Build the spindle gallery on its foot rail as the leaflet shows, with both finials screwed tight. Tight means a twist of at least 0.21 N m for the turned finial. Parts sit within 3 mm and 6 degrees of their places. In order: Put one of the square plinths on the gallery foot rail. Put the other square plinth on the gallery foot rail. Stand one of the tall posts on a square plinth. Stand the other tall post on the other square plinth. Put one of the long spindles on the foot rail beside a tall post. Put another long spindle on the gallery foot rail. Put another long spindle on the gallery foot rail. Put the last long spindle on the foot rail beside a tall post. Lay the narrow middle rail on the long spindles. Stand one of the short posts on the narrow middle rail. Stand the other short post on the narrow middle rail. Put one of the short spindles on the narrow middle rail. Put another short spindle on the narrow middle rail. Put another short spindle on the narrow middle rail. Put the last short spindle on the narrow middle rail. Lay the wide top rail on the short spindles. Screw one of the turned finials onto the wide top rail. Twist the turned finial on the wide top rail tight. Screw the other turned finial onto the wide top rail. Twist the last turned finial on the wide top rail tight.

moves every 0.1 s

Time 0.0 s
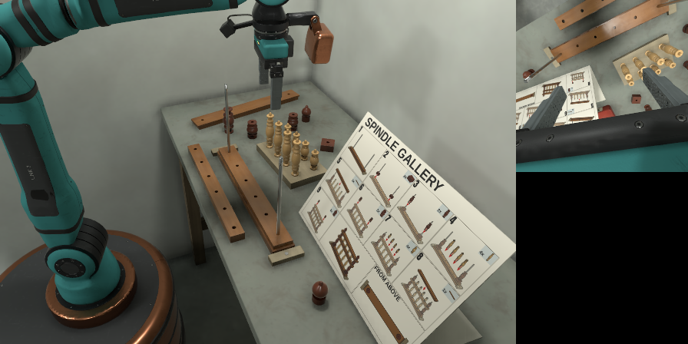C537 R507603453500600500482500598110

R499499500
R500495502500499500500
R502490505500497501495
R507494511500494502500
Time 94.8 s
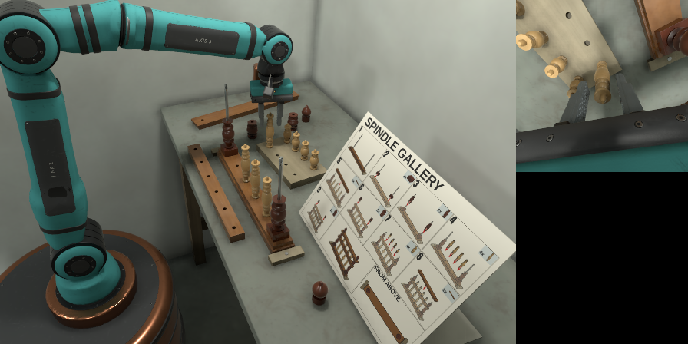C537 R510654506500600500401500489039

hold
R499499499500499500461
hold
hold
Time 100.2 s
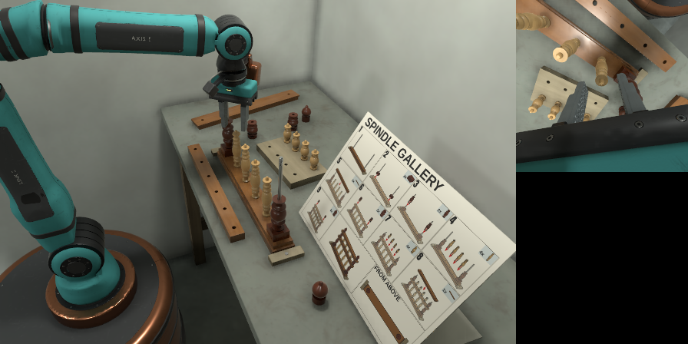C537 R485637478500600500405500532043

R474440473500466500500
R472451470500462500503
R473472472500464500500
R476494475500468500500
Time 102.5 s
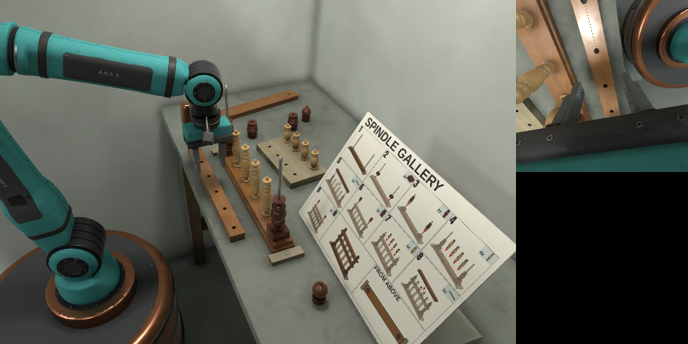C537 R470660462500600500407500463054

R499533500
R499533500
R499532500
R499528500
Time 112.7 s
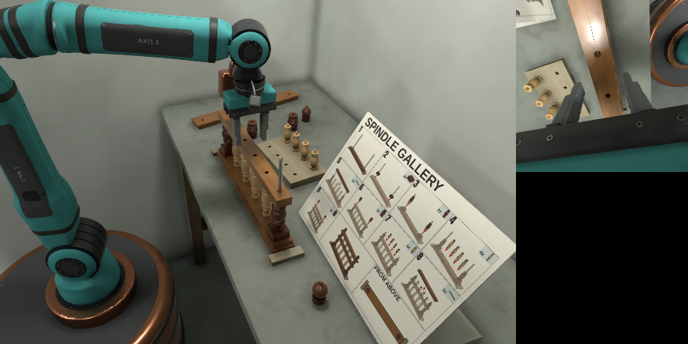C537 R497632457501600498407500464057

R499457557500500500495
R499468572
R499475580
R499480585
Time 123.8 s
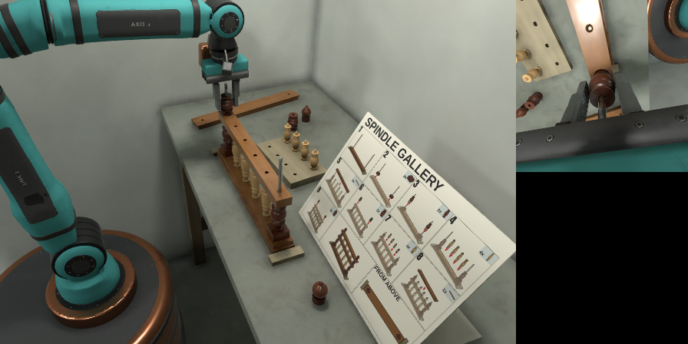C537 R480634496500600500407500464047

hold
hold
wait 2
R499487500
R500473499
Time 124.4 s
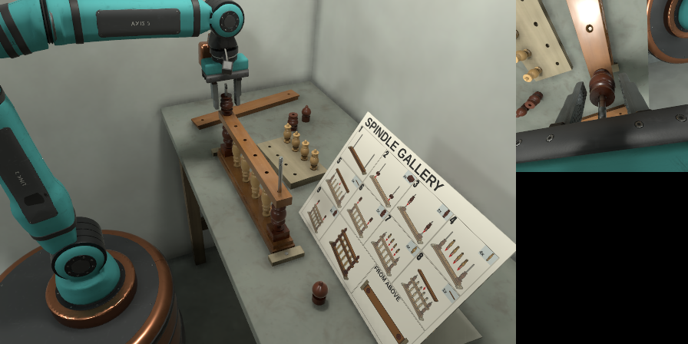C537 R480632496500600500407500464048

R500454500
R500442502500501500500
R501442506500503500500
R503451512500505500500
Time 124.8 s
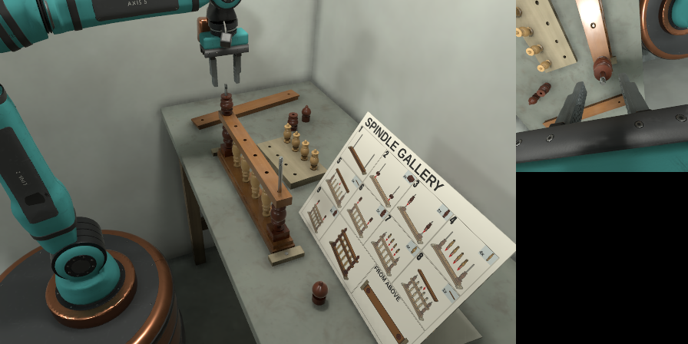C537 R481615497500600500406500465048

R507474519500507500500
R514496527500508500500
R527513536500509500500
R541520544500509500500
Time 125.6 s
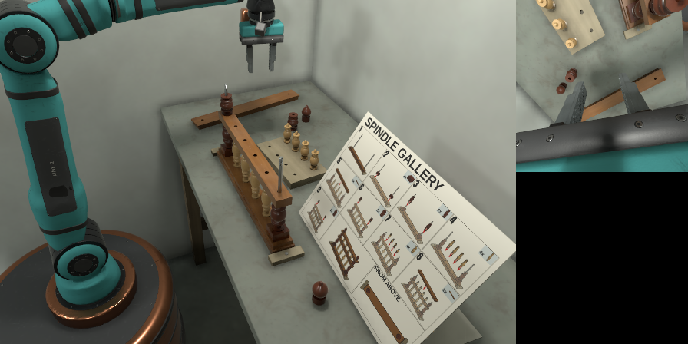C537 R506620522500600500402500482048

R561530544500505499500
R557541541500505499500
R548554534500504499500
R538564527501503499500
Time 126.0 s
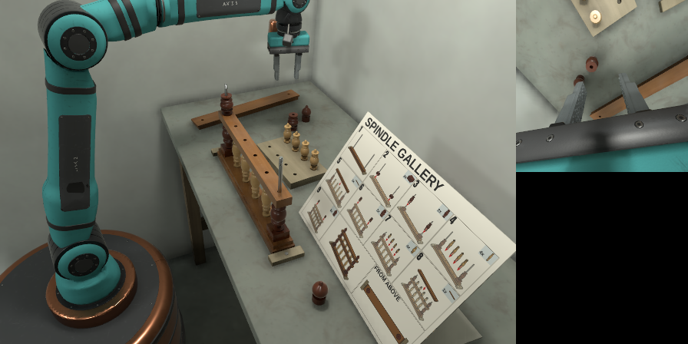C537 R524634535500600499401500487048

R526569518
R516568511
R508556505
R503543501
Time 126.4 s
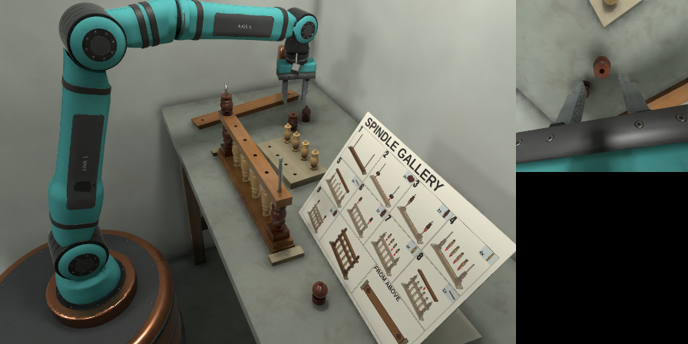C537 R530655540500600500401500488048

R500525499
R499511499500500500500
hold
hold
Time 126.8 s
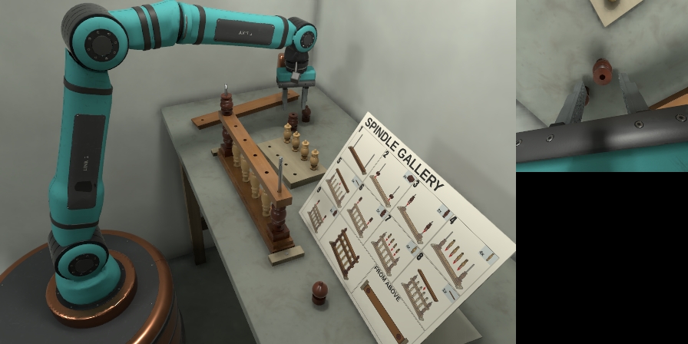C537 R530659540500600500401500488048

R500499499
hold
R500504499
R499513499
R499522499
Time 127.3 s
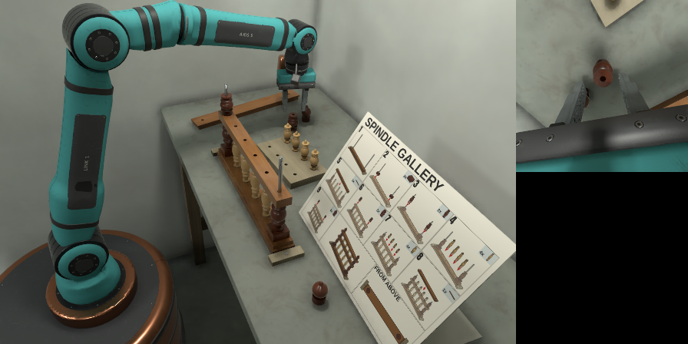C537 R530662540500600500401500488048

R499528499
R499528499
R499525499
R499519499
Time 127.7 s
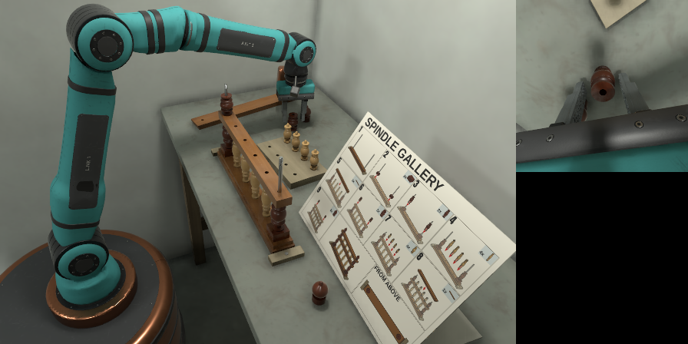C537 R530670540500600500401500488048

hold
hold
hold
hold
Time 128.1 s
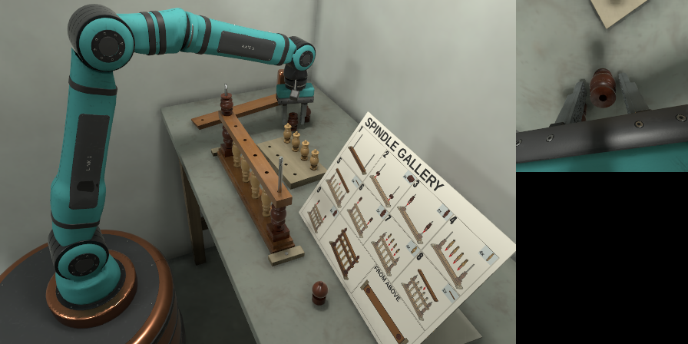C537 R530673540500600500401500488048

R499499499500500500460
R499499499500500500460
R499499499500500500465
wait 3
R499487499
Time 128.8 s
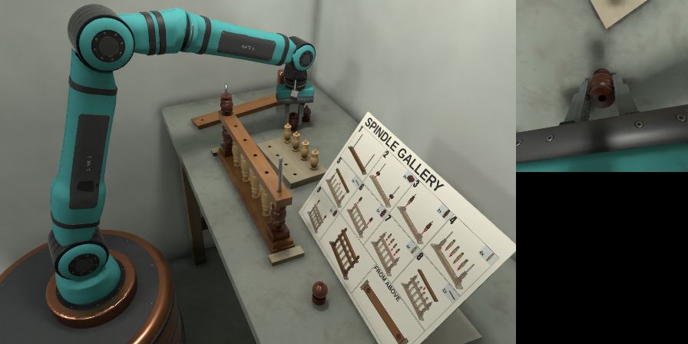C537 R530673540500600500401500488031

R499473498
R499454495
R499439491
R497430482
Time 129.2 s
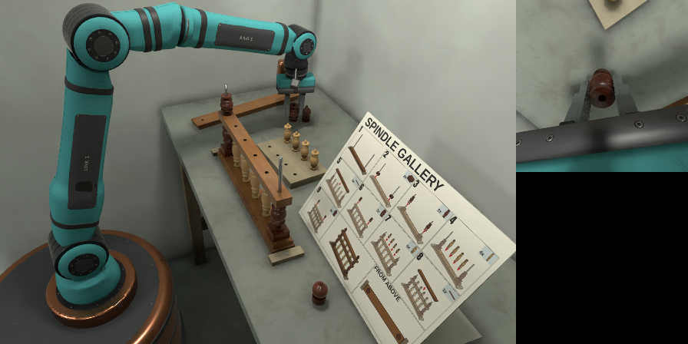C537 R530662539500600500401500488031

R496427473
R494430461
R492436450500501500500
R491446440
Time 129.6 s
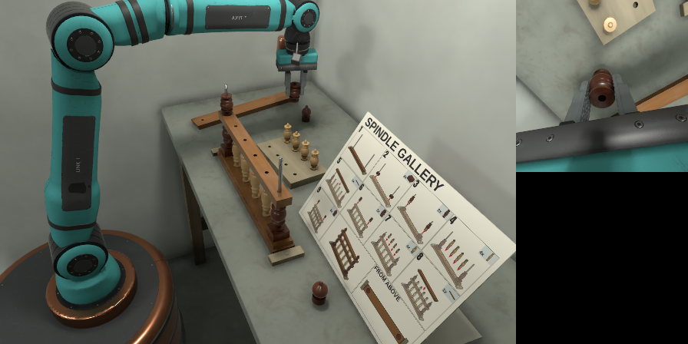C537 R528639528500600500401500488031

R489455433
R489464427
R488471423
R488475421
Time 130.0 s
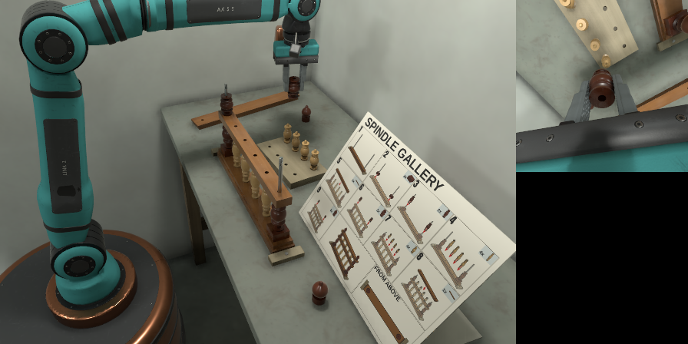C537 R526628509500600500401500489031

R488478420
R488479420
R488479420
R488479420
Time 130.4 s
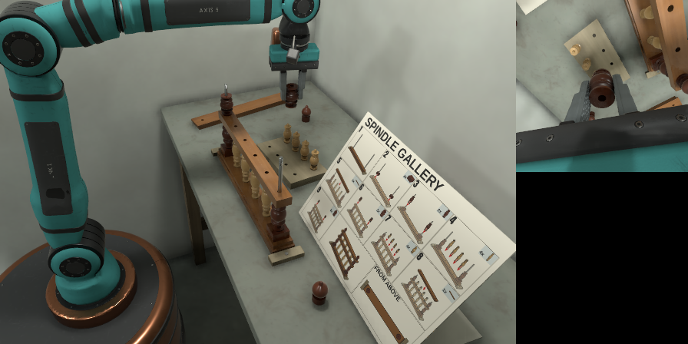C537 R522620480500600501401500489031

R488479420
R488480420
R488480420
R488480420
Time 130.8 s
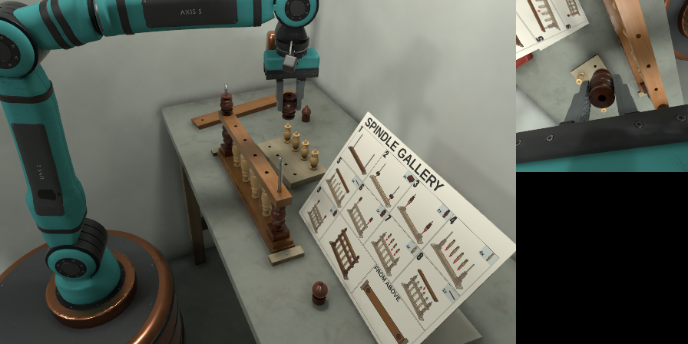C537 R518613454500600501401500489031

R487479421
R488479422
R488481425
R490485435
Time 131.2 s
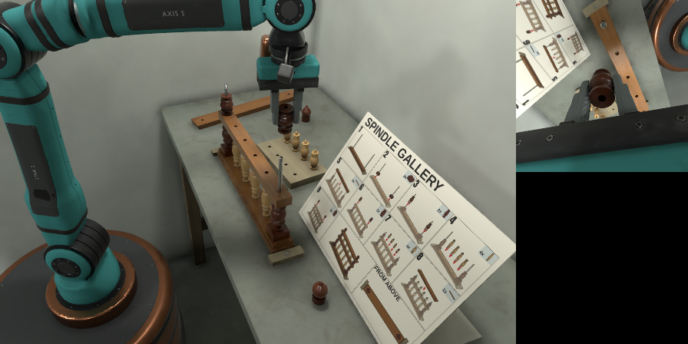C537 R514607429500600501401500489031

R492491447
R494502465
R496511480
R498512491
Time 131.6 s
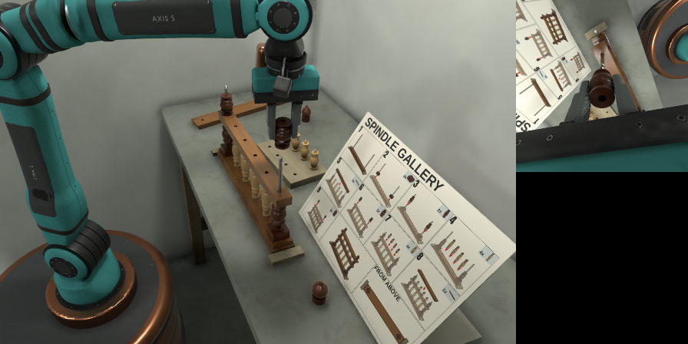C537 R512606415500600500401500489031

hold
hold
hold
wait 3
R498499502
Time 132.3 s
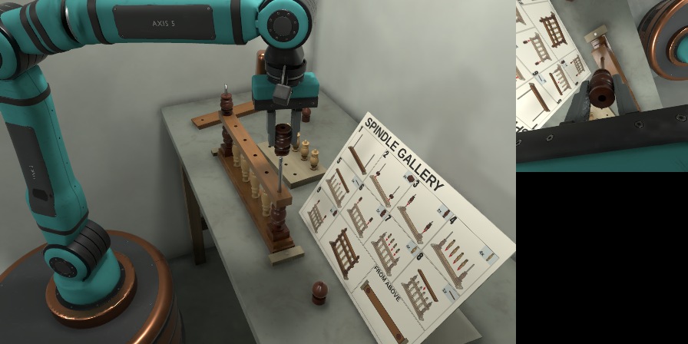C537 R512608414500600500401500489031

hold
hold
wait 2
R499500500
R499501499
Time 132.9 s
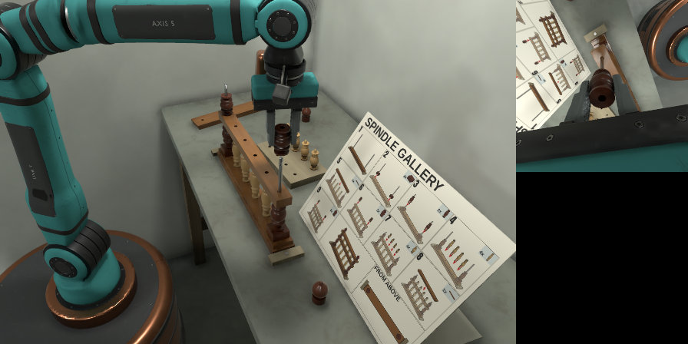C537 R512608415500600500401500489031

R499503499
R498505500
R498506500
R498506501
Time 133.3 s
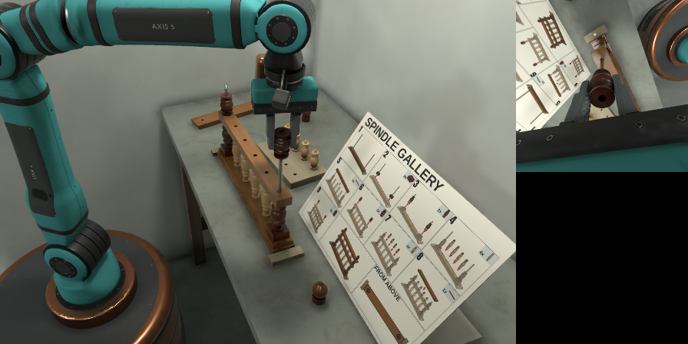C537 R512610414500600500401500489031

R499506501
R499506501
R499507500
R499507500
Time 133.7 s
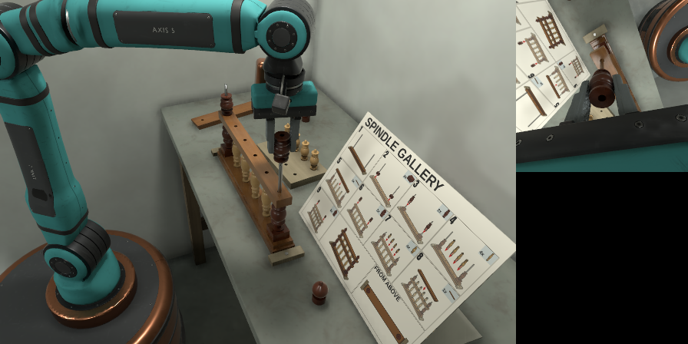C537 R512613415500600500401500489031

R499507500
R499506500
R499505500
R499505500
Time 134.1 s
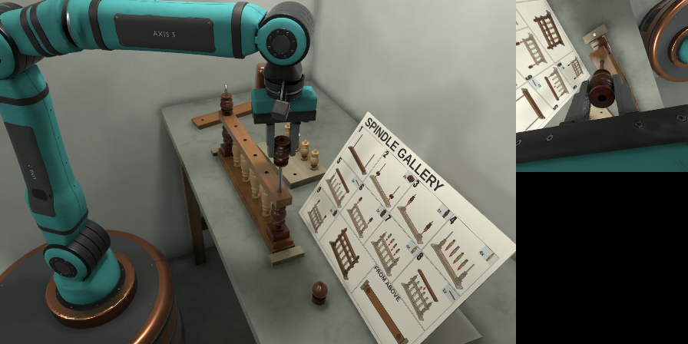C537 R512615415500600500401500489031

R499504500
hold
hold
hold
R499510500
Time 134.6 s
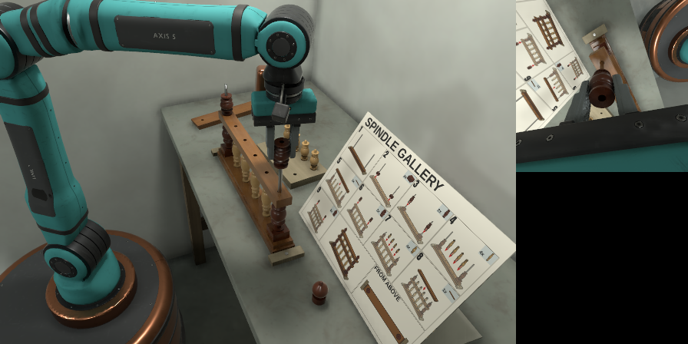C537 R512616415500600500401500489031

R499521500
R499534500
R499540500
R499538500
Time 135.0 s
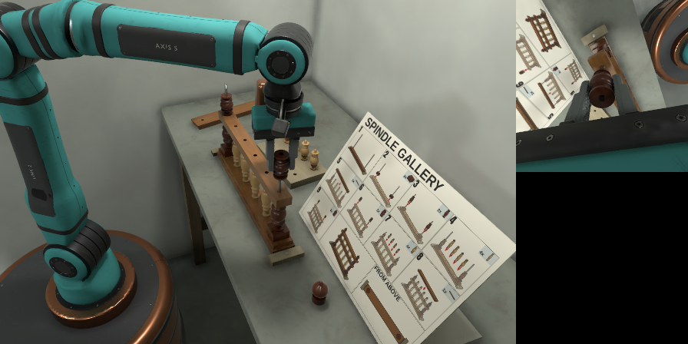C537 R512625415500600500401500489031

R499531500
R499518500
hold
hold
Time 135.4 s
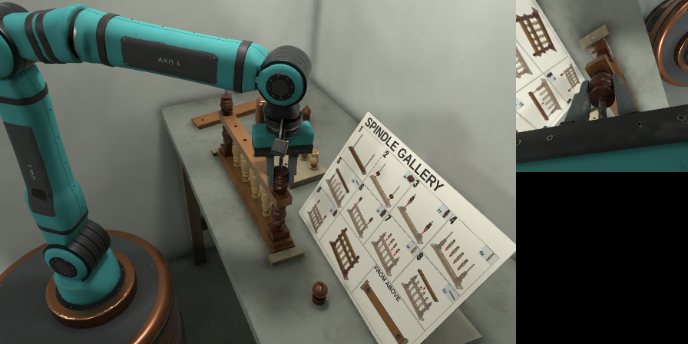C537 R512633415500600500401500489031

hold
hold
R499500500500500500518
hold
hold
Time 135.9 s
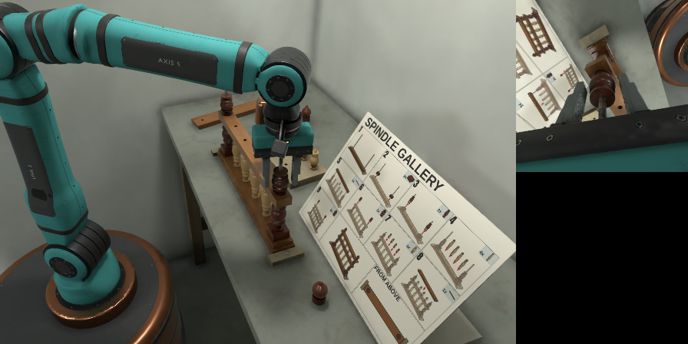C537 R512633414500600500401500489049

hold
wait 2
R498487501
R499474501
R500457503
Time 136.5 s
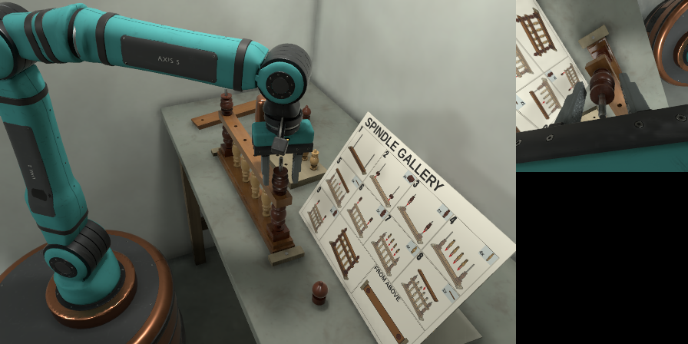C537 R512631414500600500401500489049

R502447508
R506448518
R511458530500500500503
R517478544
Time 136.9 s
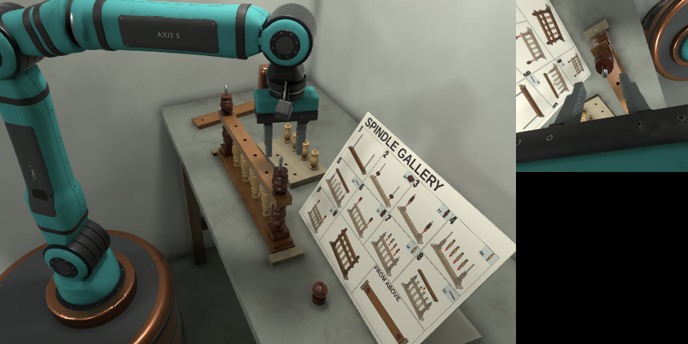C537 R514615419500600500401500489052

R522498555500500500494
R525515562
R526526565
R527532566
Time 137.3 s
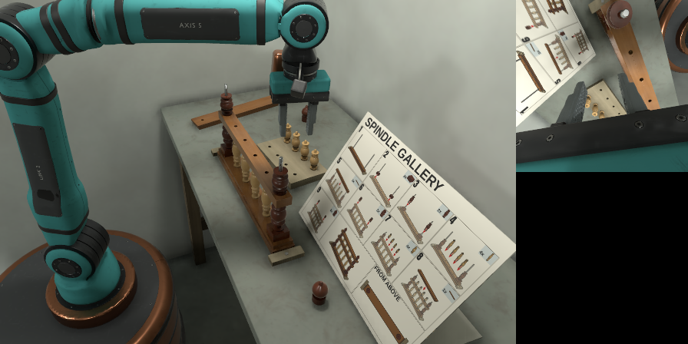C537 R522617437500600499401500489046

R527534566
R527535567
R527536566501500500496
R526537565
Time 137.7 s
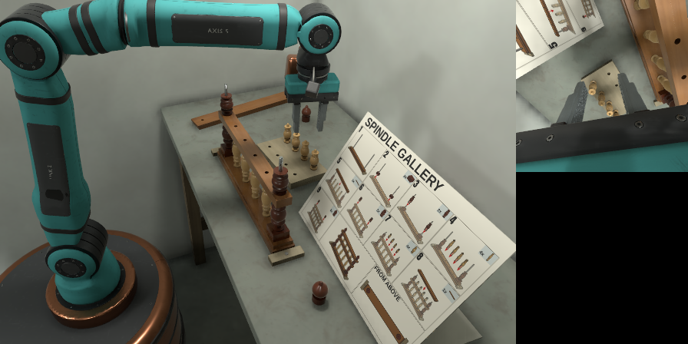C537 R531628459500600499401500489042

R524540562
R520545552
R515549539
R509545524
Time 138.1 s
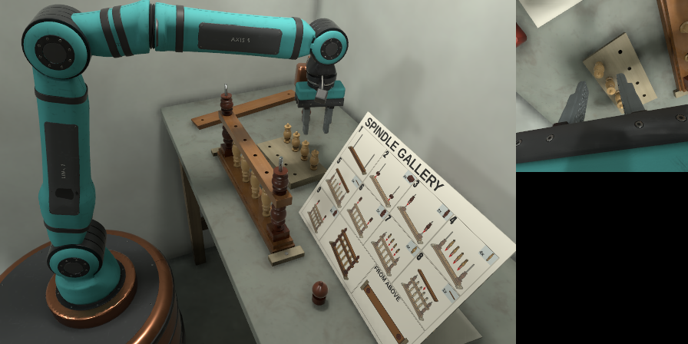C537 R538642476499600499401499489042

R504536512
R501521505
hold
R500503500
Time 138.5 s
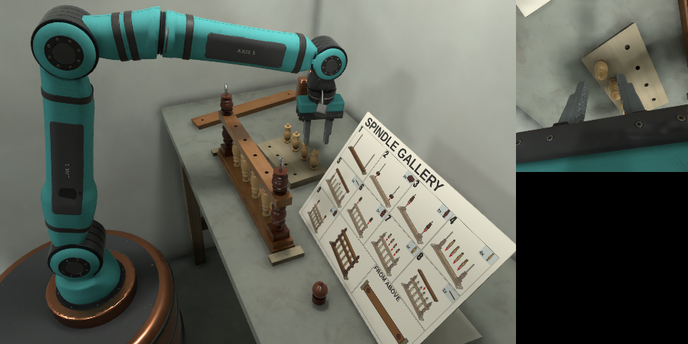C537 R540652479499600500401499489042

hold
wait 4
R499499499
hold
hold
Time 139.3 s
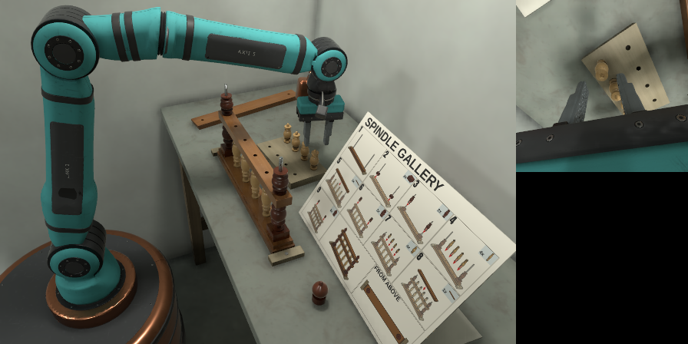C537 R540652479500600500401500489042

R499509499
R499519499
R499529499
R499532500
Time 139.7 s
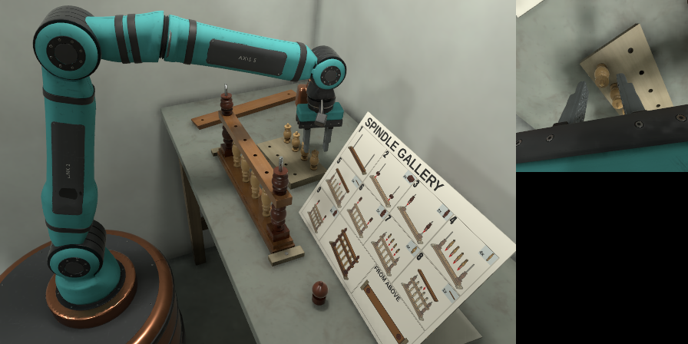C537 R540659479499600500401499489042

R499530500
R499525500
R499516500
hold
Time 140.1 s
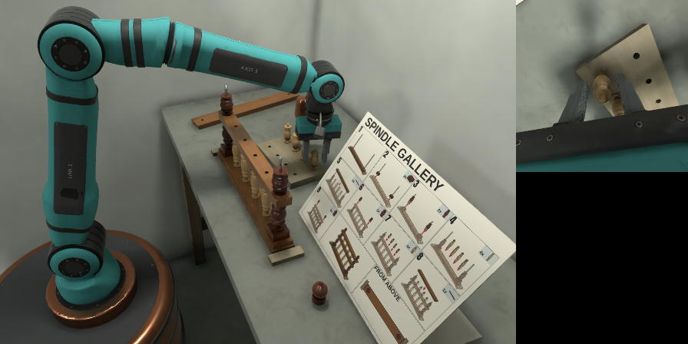C537 R540667479500600500401500489042

hold
hold
R499499500500499499460
R499499500500499499460
R499499500500500500460
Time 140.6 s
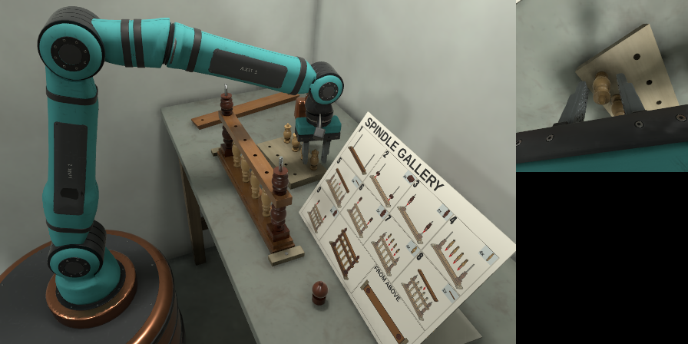C537 R540667479500600500401500489042

R499499500500500500500
hold
R499499499500500500471
hold
hold
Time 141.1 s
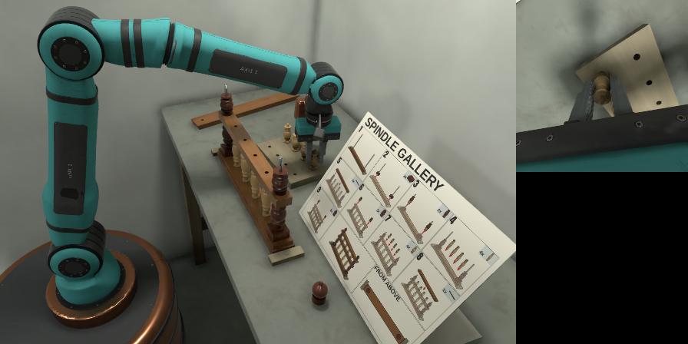C537 R540667479500600500401500489023

R500498500
hold
hold
R499499500
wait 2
R499487500
